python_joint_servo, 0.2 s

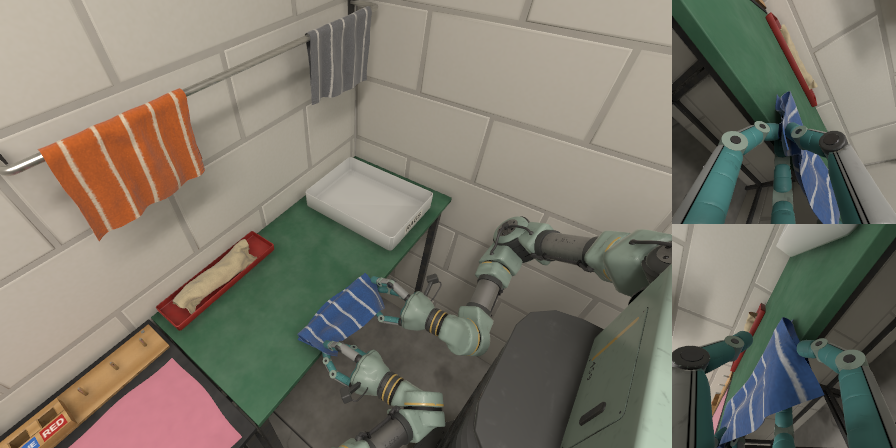R joints 48 32 -103 117 0 -114 -40, 510 -115 832, 98 0 -18, -18 0 -98, 48, tips 0 -46 147, 21 13 147, -22 13 146. L joints 57 23 -114 114 14 -126 -26, 515 76 832, 98 0 -18, 18 0 98, 3, tips 0 9 147, 8 -6 146, -7 -7 148. Torso joints 349. Base. Camera 255 346 1625, 45 -53 -72, -78 -62 -3
right.servo_j([0.846, 0.552, -1.806, 2.047, -0.004, -1.992, -0.703])
right.gripper.move(0.048)
right.move_thumb(0.000, -0.046, 0.147)
right.move_index(0.021, 0.013, 0.147)
right.move_middle(-0.022, 0.013, 0.146)
left.servo_j([0.999, 0.399, -1.994, 1.989, 0.242, -2.202, -0.459])
left.gripper.move(0.003)
left.move_thumb(0.000, 0.009, 0.147)
left.move_index(0.008, -0.006, 0.146)
left.move_middle(-0.007, -0.007, 0.148)
torso.move(0.349)
base.move(0.000, 0.000, 0.000)

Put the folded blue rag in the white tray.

right.servo_j([0.843, 0.552, -1.809, 2.042, -0.009, -1.989, -0.700])
right.gripper.move(0.042)
right.move_thumb(0.000, -0.034, 0.147)
right.move_index(0.022, 0.013, 0.147)
right.move_middle(-0.022, 0.013, 0.147)
left.gripper.move(0.045)
left.move_thumb(0.000, -0.024, 0.122)
left.move_index(-0.027, 0.016, 0.111)
left.move_middle(0.032, 0.018, 0.107)
